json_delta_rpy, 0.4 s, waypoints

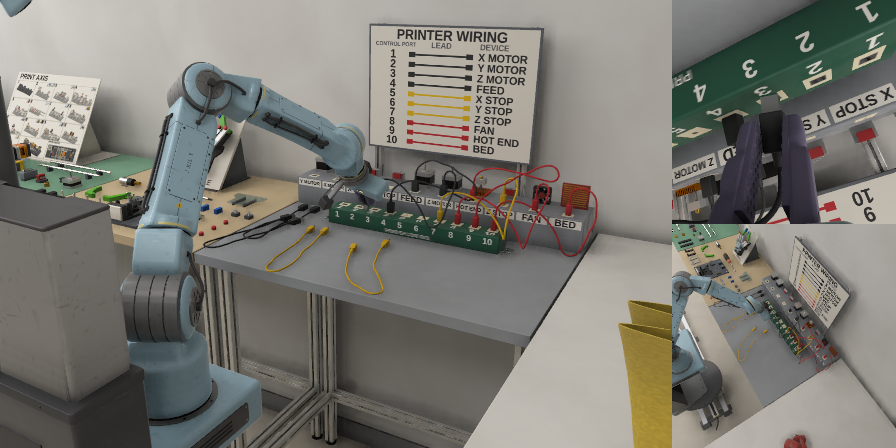R 682 -40 933, 63 8 -78, 10 98 19, 14. Base. Camera -642 -770 1419, 80 49 -34, 52 -86 -1

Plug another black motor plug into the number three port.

{"arm": {"position": {"x": 29.7, "y": -0.3, "z": -2.9}, "rotation": {"roll": -11.2, "pitch": -1.9, "yaw": 6.0}, "grip": 0.00}, "base": {"forward": 0.0, "left": -0.1, "turn_left": 0.0}}
